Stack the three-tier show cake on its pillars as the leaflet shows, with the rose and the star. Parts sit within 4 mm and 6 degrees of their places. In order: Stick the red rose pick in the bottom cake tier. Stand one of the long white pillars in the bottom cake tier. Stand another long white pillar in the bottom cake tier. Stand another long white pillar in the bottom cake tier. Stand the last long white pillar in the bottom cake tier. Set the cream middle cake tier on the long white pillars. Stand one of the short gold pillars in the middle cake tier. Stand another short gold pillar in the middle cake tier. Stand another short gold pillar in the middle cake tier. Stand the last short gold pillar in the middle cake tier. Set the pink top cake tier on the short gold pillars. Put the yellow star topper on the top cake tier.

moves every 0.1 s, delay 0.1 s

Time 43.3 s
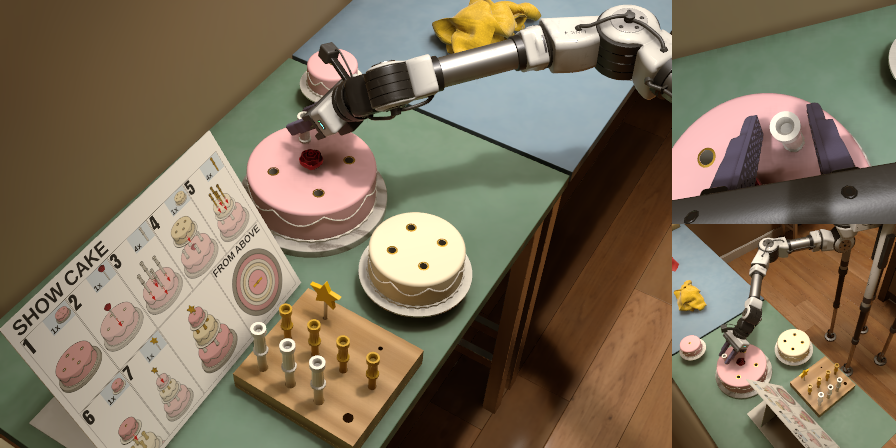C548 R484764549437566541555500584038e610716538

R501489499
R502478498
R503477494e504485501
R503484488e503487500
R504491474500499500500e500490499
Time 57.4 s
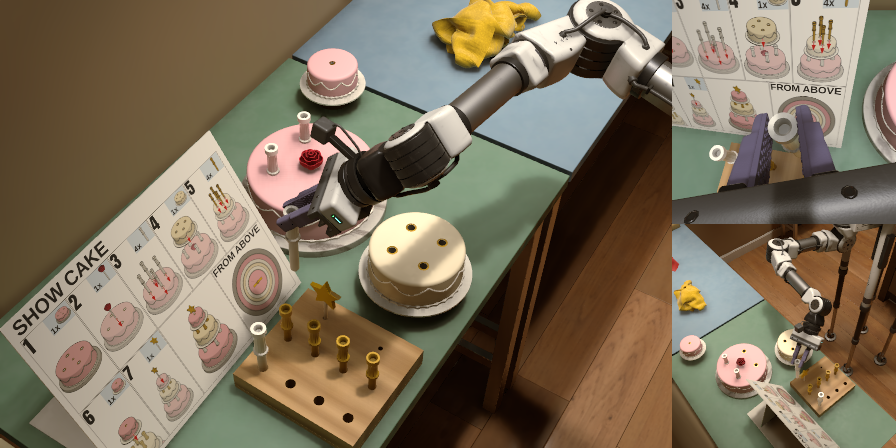C548 R485735475428566521529500596021e596701525

R518506566500511500500
R520506565500510500500
R521505564500509500500
R522506563500508500500e535501522
R522506563500507500500
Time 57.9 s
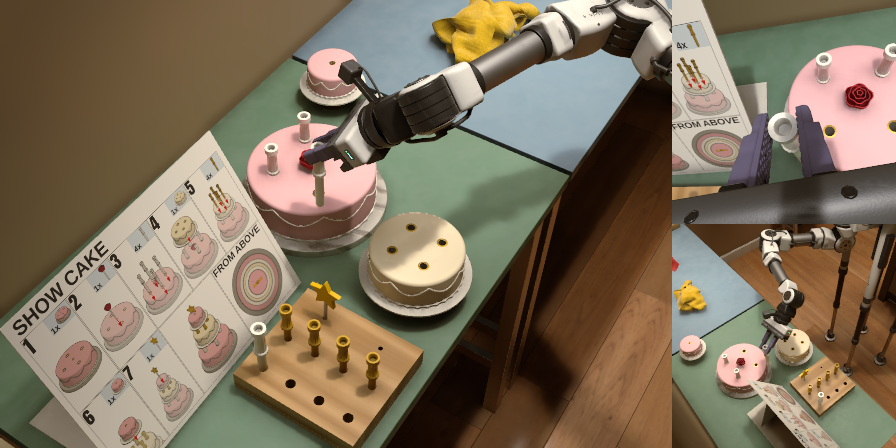C548 R493738507433566533545501589021e609703536

R522506560500506499500
R519507549500505499500
R514508536500504500500
R508506520
R503504508
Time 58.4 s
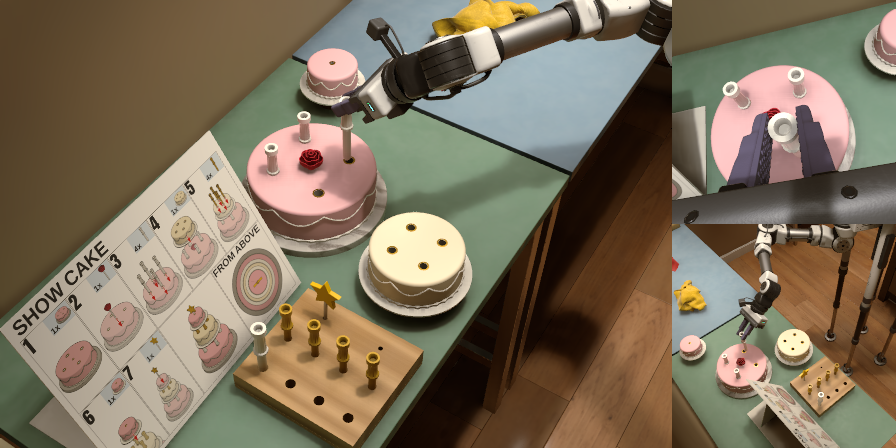C548 R504742536437566540555501584021e626705545

hold
hold
hold
R499504500
R499509501
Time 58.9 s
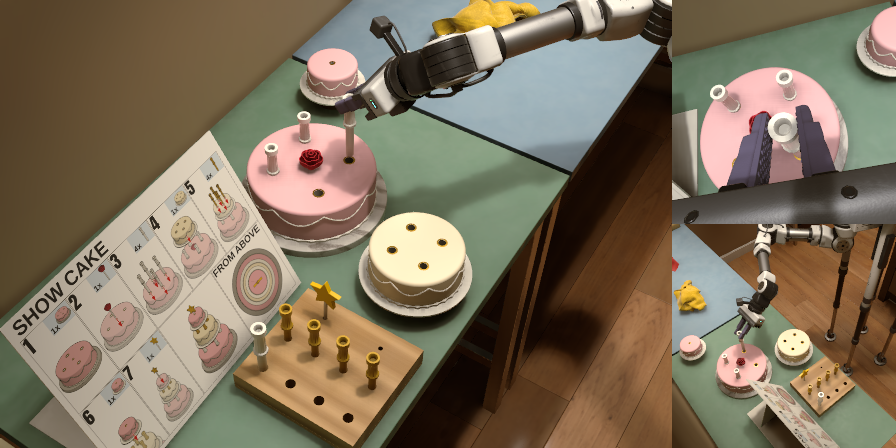C548 R504743537437566540555501584021e626705545

R500513501
R500515500
R500517499
R500520499
R500523499
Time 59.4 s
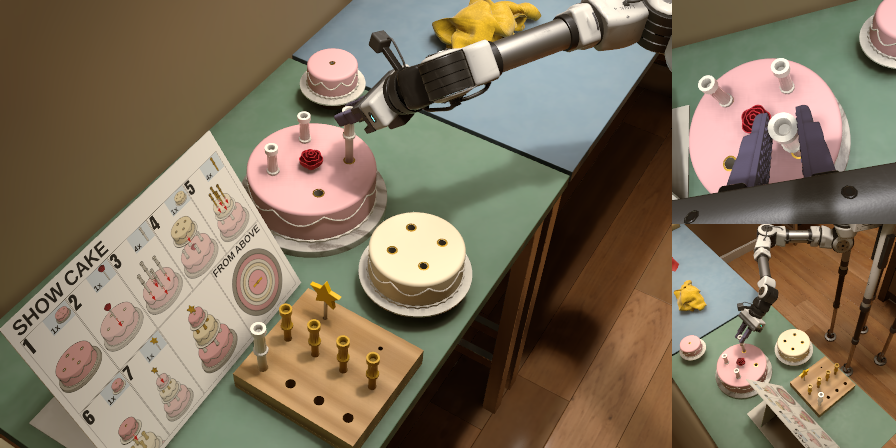C548 R504752537437566540555501584021e625710545

R500526500
R500525500e498510500
R500521500
R501513499
R501507499500500500517
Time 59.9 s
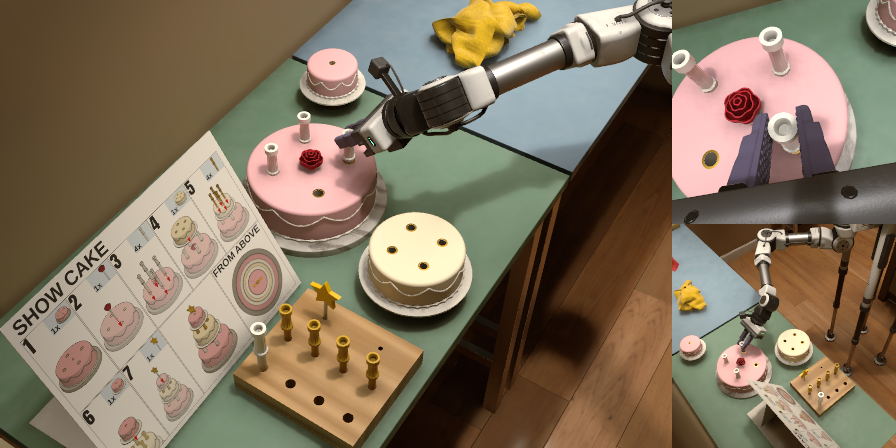C548 R504763537437566541555501584021e625716546

R500502500
hold
hold
hold
hold
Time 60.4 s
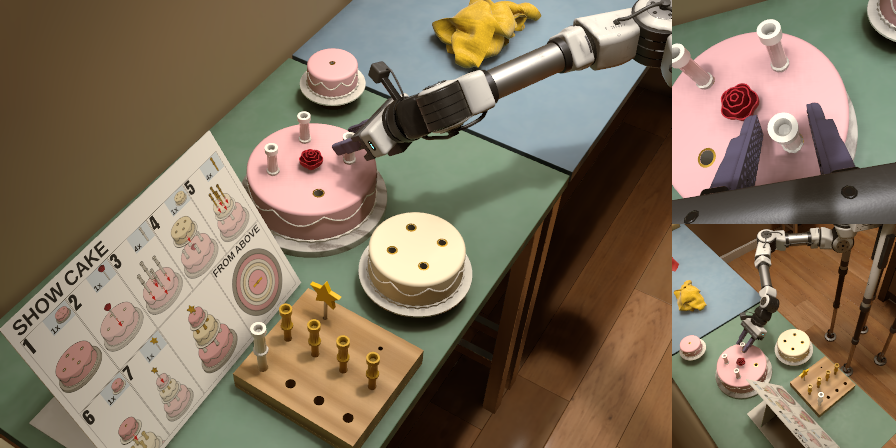C548 R504764537437566541555501584038e625716546

hold
hold
R501490499
R502480498
R502478496500499500500
R500483492500498500500
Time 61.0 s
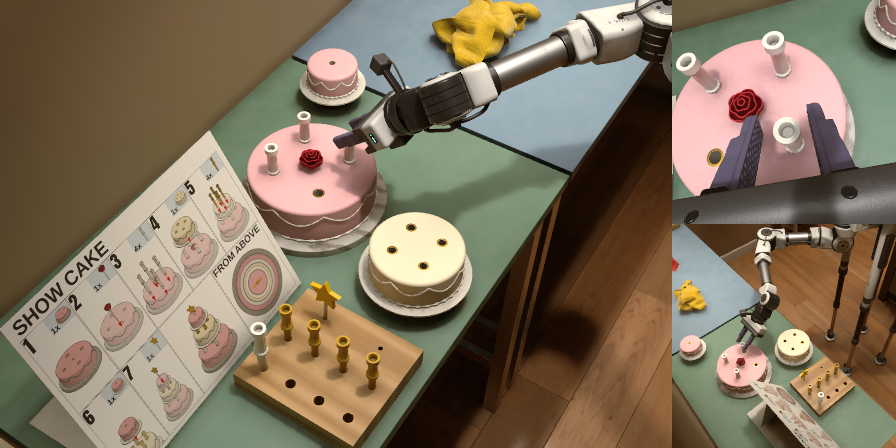C548 R504757536437566540554501584038e626713546

R496488480500495500500
R492490465500492501500
R488492451500489501500
R486493443500486501500e482496492
R484494438500485502500e479496490
